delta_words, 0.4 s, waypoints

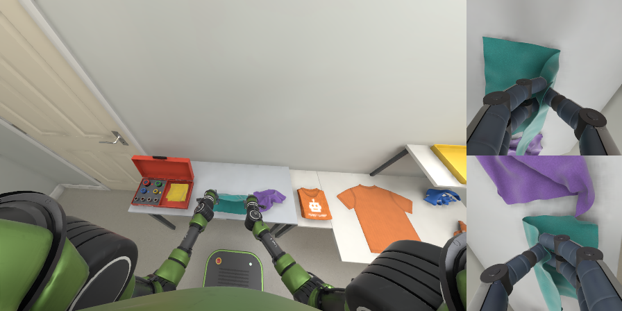R 91 954 340, -8 92 40, -20 37 -91, 0, tips 0 -4 145, 12 3 147, -12 3 147. L -105 953 369, 19 91 36, -8 -35 93, 0, tips 0 3 146, 12 -6 148, -12 -3 147. Base. Camera 1036, 0 81 59, 100 0 0

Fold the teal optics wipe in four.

R left 2 down 17 near 19 tipaway 7 ccw 1 tipright 1t500521488i500482490m500482490 L left 2 down 17 near 20 tipaway 6 tipright 1 open 1t500477486i500521489m500518491 B500500500
